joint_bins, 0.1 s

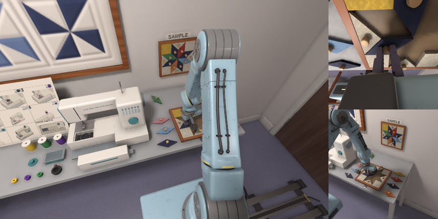R joints 13 41 1 121 -8 21 -26, 483 -92 34, 0 0 -100, 20 -98 0, 13. Torso joints 491. Camera 16 164 717, 65 -18 -74, -27 -96 0

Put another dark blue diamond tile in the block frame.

128 128 128 128 128 128 128 35 128
